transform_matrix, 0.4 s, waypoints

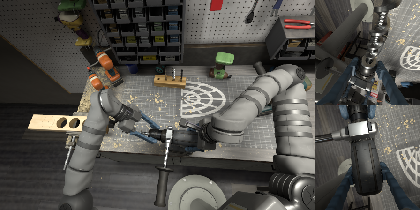R 359 -118 226, 26 19 -95, 70 -71 5, 62. L 468 -12 235, -57 -34 -75, 68 -71 -20, 46. Camera 267 27 898, 41 -17 -90, -58 -81 -11
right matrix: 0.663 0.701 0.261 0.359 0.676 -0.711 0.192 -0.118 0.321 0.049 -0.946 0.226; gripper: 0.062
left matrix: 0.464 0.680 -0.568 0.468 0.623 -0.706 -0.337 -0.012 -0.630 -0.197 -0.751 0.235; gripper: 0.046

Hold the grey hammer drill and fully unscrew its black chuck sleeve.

right matrix: 0.671 0.693 0.264 0.358 0.669 -0.719 0.189 -0.119 0.320 0.050 -0.946 0.223; gripper: 0.045
left matrix: 0.823 0.551 -0.136 0.464 0.247 -0.564 -0.788 -0.008 -0.511 0.615 -0.600 0.234; gripper: 0.030
